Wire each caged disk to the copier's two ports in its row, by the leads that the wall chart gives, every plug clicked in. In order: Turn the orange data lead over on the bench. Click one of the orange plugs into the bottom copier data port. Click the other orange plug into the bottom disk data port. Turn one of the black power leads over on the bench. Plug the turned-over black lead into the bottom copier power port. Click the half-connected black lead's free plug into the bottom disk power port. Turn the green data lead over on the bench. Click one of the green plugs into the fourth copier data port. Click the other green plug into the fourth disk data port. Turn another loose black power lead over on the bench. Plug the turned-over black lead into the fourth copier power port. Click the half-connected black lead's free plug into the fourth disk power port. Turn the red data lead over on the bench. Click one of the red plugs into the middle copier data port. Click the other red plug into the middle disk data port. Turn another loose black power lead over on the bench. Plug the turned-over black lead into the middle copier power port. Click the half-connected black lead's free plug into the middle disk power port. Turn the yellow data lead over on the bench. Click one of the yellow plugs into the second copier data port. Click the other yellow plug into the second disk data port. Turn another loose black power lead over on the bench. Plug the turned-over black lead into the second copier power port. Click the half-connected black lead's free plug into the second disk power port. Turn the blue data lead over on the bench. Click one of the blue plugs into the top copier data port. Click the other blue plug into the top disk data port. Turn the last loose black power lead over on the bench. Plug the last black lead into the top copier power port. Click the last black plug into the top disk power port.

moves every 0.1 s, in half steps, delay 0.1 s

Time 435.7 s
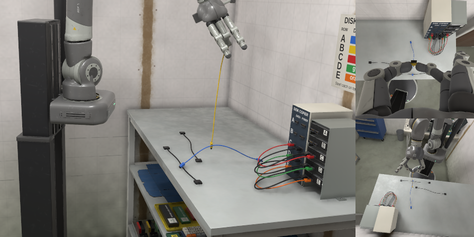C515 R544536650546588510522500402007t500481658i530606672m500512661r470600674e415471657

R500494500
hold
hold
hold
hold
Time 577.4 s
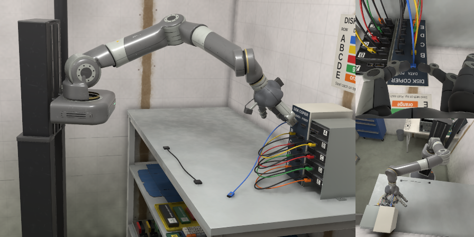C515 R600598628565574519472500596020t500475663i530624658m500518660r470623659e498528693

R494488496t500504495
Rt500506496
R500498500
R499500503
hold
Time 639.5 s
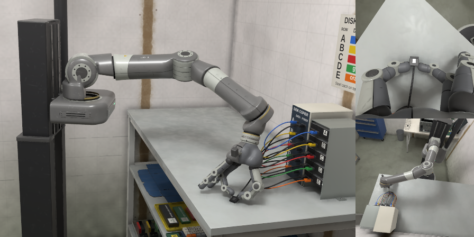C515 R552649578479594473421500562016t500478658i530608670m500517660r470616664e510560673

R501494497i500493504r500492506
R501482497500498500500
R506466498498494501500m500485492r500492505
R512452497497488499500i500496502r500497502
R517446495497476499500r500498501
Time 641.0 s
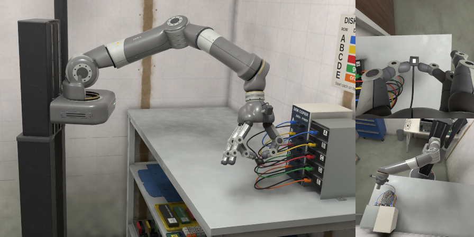C515 R567613573510592463403501475016t500478658i530596676m500517660r470598675e501527675

R537442507497448497500e470446480
R537444511496446495500e468446474
R538446513496446495500
R539452523498446494500
R542460528498446494500
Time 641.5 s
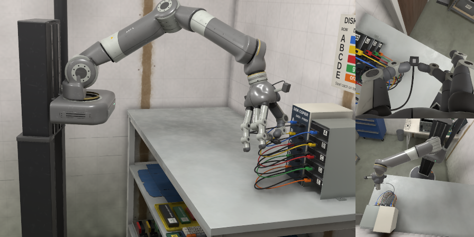C515 R578597575530590469428500430016t500478658i530595677m500517660r470594676e493513668

R541468537497448493500
R541478542498448490500
R538490545498446490500
R534498547500446489500
R531508546501448487500
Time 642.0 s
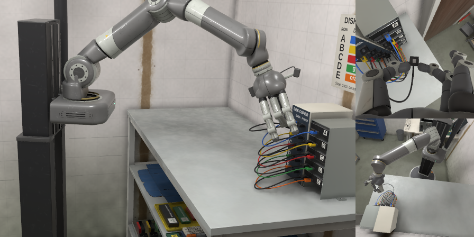C515 R590589586548587487473501404016t500478658i530594677m500517660r470594676e486504659

R531518544501448487500
R531524539502452488500
R531526535504458490500
R534526530503468492500
R536524524504480494500
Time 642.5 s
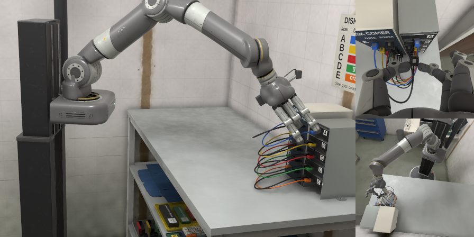C515 R600594599557581514522501403016t500478658i530594677m500517660r470594676e486508645

R534520521503490497500
R529516514
R522508511
R515506505
hold
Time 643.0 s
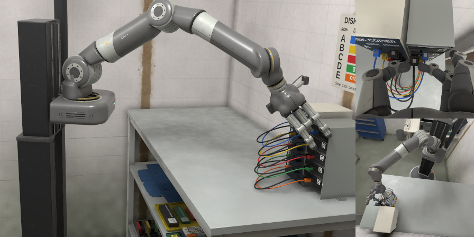C515 R608598604557580519529502404016t500478658i530594677m500517660r470594676e490514643

hold
hold
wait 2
R503500501
R503498501499500503500
R503498501500500504500
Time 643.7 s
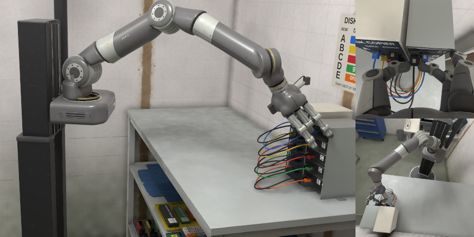C515 R608598604558580519529502404016t500478658i530594677m500517660r470594676e490515644

R504498500500502504500
R503500501
R503498503499500503500
hold
hold
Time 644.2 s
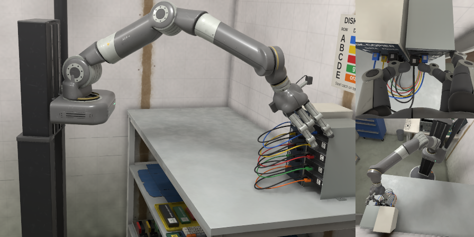C515 R609598604555582518528502404016t500478658i530595677m500517660r470594676e492516644

hold
hold
hold
hold
hold
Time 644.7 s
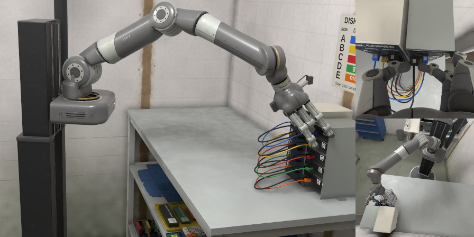C515 R609598604555582518528502404016t500478658i530595677m500517660r470594676e492516644

hold
R502500499
R504500500
R504500500
R505500502
R505500502
R508500503501500502500
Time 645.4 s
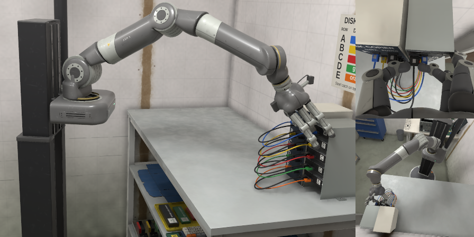C515 R610598604555582518528502404016t500478658i530595677m500517660r470594676e492517644

R508502503
hold
R508502503
hold
hold
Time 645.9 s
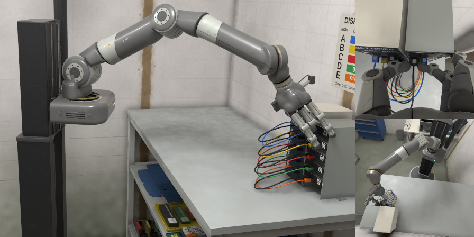C515 R610597604554582518528502404016t500477659i530595677m500517659r470594676e493518644

hold
R505502502
R503502501
R500502500
R498502501
R496502500
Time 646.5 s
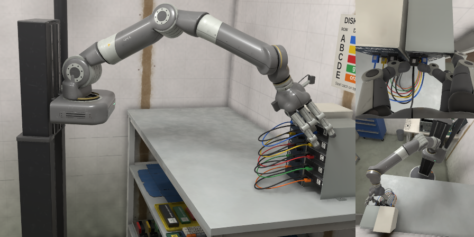C515 R610597604554582518528502404016t500477659i530595677m500517659r470594676e492517644

R496502500
hold
hold
hold
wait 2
R500500500502498499500
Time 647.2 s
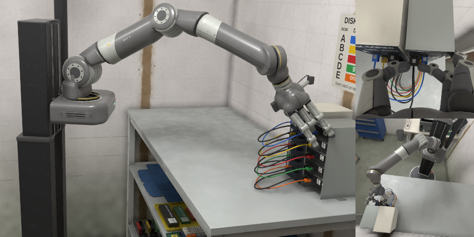C515 R610598604554582518528502404016t500477659i530595676m500517660r470594676e492517644

R502500499504496499500
R502500499506496498500
R504500499505496496500
R506500500
R508500503
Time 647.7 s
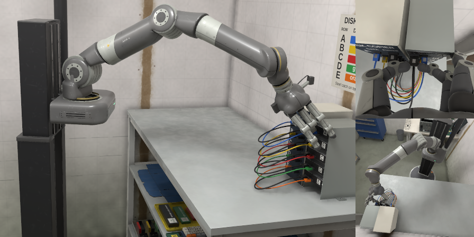C515 R610598604555580522531505405016t500477659i530595676m500516659r470594676e492518641

R508502503
hold
hold
R506502504
R503502503
R501502502
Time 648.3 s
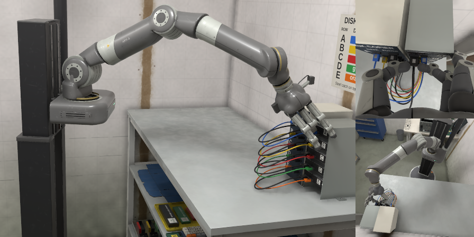C515 R610597604556580522531505405016t500477659i530595677m500516659r470594676e492518641

R498502501
R496502501
hold
R498500501
hold
hold
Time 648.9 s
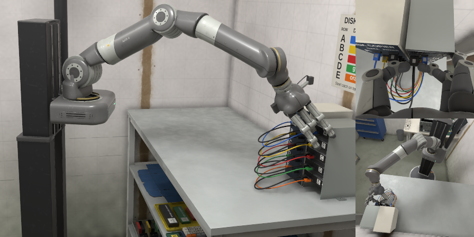C515 R610598604555580523531505405016t500477659i530595676m500517660r470594676e492518641

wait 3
R500500500501500502500
hold
R502500499
R504498499501500502500
R504500500
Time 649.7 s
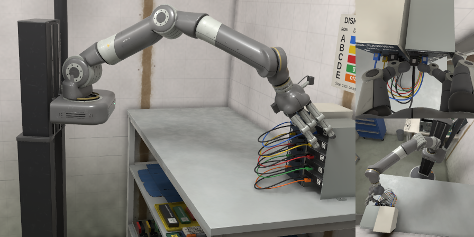C515 R610598604555580523531506405016t500477659i530595676m500517660r470594676e492518641

R505502502
R505500502
R507502501
R507502501
R508502503
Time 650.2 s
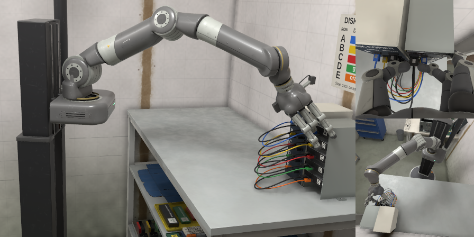C515 R610597603554581523531506405016t500477659i530595677m500516659r470594676e493520641

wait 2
R505502502
R503502503
R501502502
R498502501
R496502500
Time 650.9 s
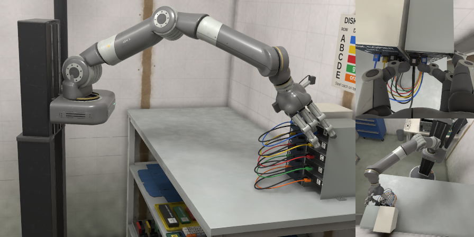C515 R610597604554581523531506405016t500477659i530595677m500516659r470594676e493519641

hold
hold
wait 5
R498500501499500503500
R498498501497500508500
R500498500496500510500
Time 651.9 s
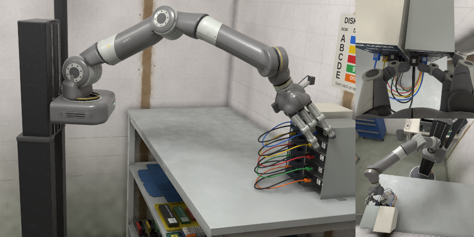C515 R609598603553582523531506405016t500477659i530595677m500516660r470594676e493520641

R501498502496500510500
R503498501497502510500
R503496501497502510500
hold
hold
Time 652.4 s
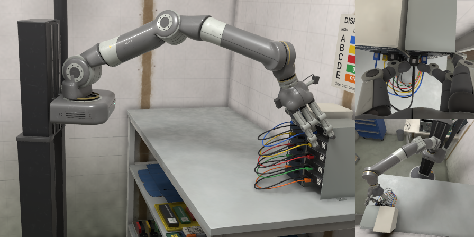C515 R610597604545587519530506405016t500477659i530595677m500516660r470594676e496524642

hold
hold
hold
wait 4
R501500502500498500500
R503498501
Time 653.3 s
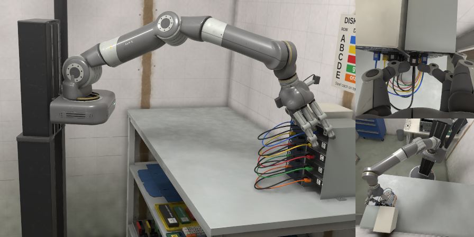C515 R610597604545587519530506405016t500477659i530595677m500516660r470594676e496524642

R505500502
R505500502
R505500502
R505500502
hold
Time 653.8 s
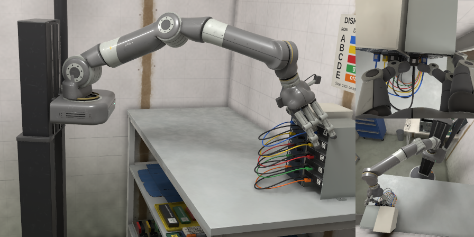C515 R611597604545587520530506405016t500477659i530596676m500516660r470594676e496525642

R503500503
hold
hold
hold
hold
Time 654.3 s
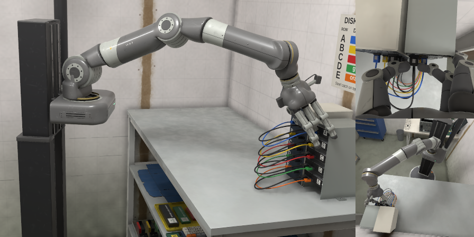C515 R611597604545587519530506405016t500477659i530596676m500516660r470594676e496525642

Rt500510495m500487494
Rt500504498i500499500m500494498
Rt500499500i500500501m500501500
Rt500498500i500500501m500502500
Rt500497500i500499500m500503500
Rt500499500
Ri500499500m500502500r500502499
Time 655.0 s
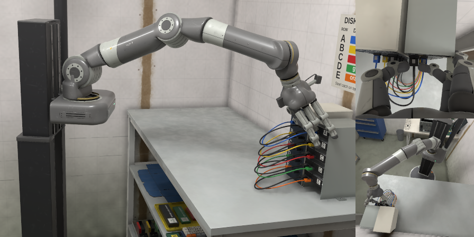C515 R611597604545587519530506405019t500475659i530598675m500518660r470594676e496525642

R498502501496500495500i500501500m500502500
R496502500491500489500i500501500
R492502501484498483500m500502501
R489504500482500477500e471438535
R487502499481500475500i500499500
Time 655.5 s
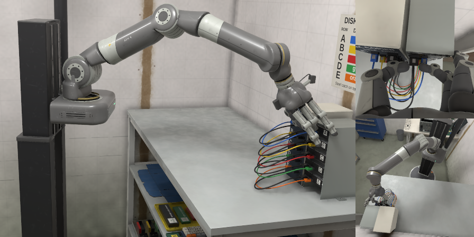C515 R610598604556582512530493405021t500476659i530599675m500520660r470596675e491514648

R488502498480500478500
R490504497483502479500i500506497r500507497
R490506497486502482500t500504499i500527482m500498500r500529482
R493506499490500491500t500506499m500495500
R498504501497500497500t500506499
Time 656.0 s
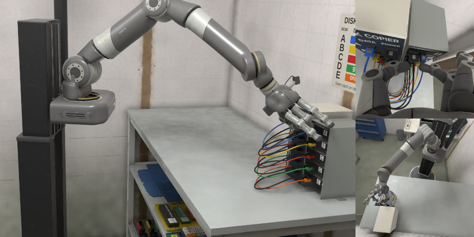C515 R608598603569572500527474407017t500478658i530619662m500518660r470619662e484505648

R501508502m500496500
R502508499t500501500m500499500
R502508499t500502498i500499500m500495497r500499500
R500506500t500501500i500500499m500499500r500500499
R500504500t500502498i500499500m500496498r500499501
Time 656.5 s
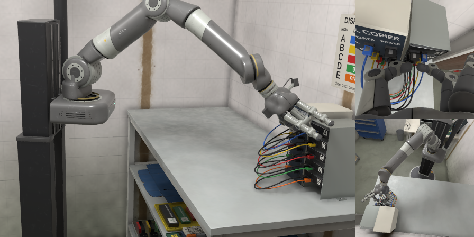C515 R608600603570572500527474407007t500483657i530623658m500513658r470623658e484505648

Rt500501501i500502499m500501502r500502499
R505502502t500502499i500500501m500497499r500499501
R510502504t500501501i500501500m500502501r500500499
R513500506m500502501
R512500504m500503502r500505496
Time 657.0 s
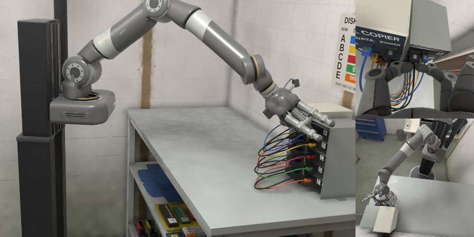C515 R609600604569572500527475407005t500484657i530624658m500513659r470620661e485506648

R517500504t500500502m500503502r500505496
R519500505t500499502
R524498505
R527500508t500499503m500503502
R530498510
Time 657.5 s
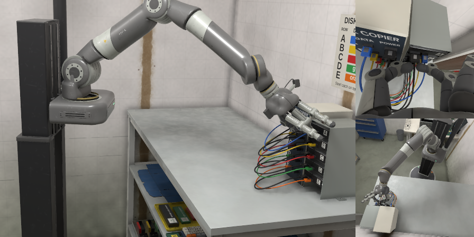C515 R609600603569572500527474407006t500484656i530624658m500513659r470625657e486507648

R532498509t500499504
Rm500504503
hold
R526498507t500499505
R522498506
R512496504m500505503
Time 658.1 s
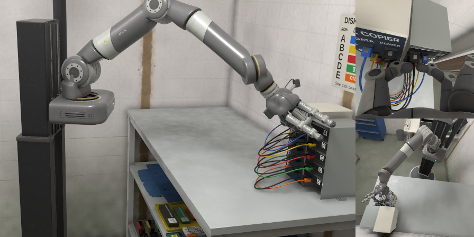C515 R609600604569572501527474407006t500484657i530624658m500513660r470625657e486507648

R503494501t500495505m500508503
R493488499t500487504m500515502
R488484498t500485503m500515501
R487484499t500486501m500512499
R488486496t500490499m500501498
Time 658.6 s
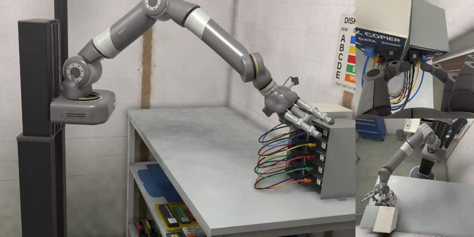C515 R607598603570572500527474407030t500474661i530624658m500528662r470625657e483503648

R492492497t500494499m500495498
Rt500497499m500494499
R501500502t500500499
Rt500502499
Rt500503499
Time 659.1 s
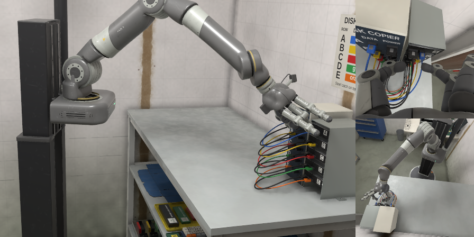C515 R606596603570572500527474407033t500468659i530624658m500524660r470625657e482502648

Rt500498499m500505500
R495492498t500493499m500509500
R485482495t500491499
R467468492t500495500
R451456490503500503500t500500499
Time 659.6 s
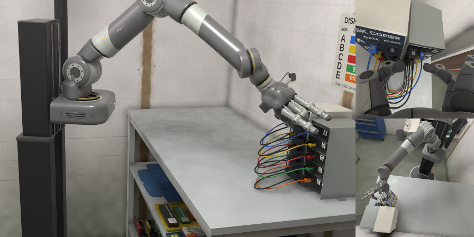C515 R604594602570572500527474407046t500463658i530624658m500532660r470625657e479499649

R432454491509500505500t500502500
R415460491512500508500
R404464491515500511500
R398468494520500511500
R403472494520500513500
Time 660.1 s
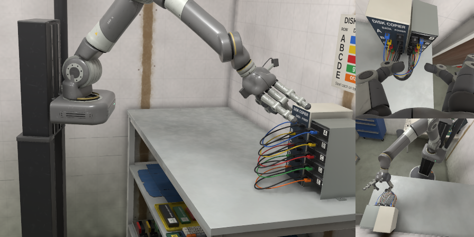C515 R584583600566575506527483405046t500464657i530623658m500533660r470625657e467489649

R412476495518500512500
R432482497513498510500
R454488497509498507500
R478494498
R493498499
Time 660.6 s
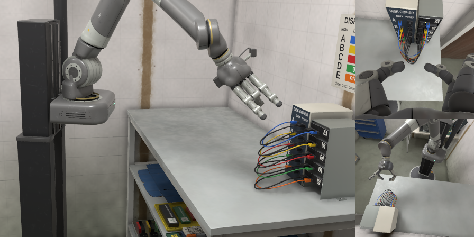C515 R563577599560578516527498404045t500464658i530623658m500533660r470625657e455482649

hold
R500502500501500502500
hold
hold
hold
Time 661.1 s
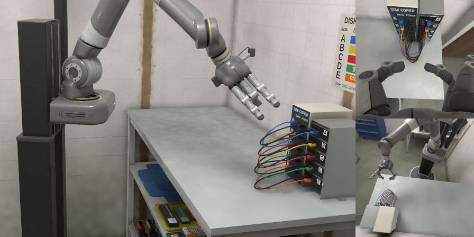C515 R562577599559579517528500404045t500464658i530623658m500533660r470625657e455482649

hold
hold
hold
hold
hold
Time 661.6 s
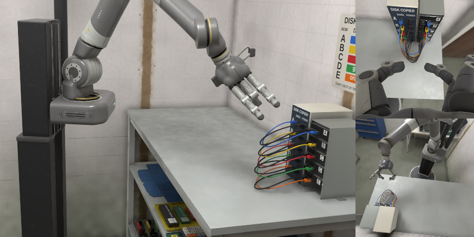C515 R562577599559579517528500404045t500464658i530623658m500533660r470625657e455482649

hold
hold
hold
hold
hold
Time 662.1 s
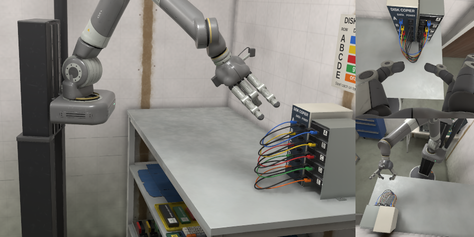C515 R562577599559579517528500404045t500464658i530623658m500533660r470625657e455482649

done
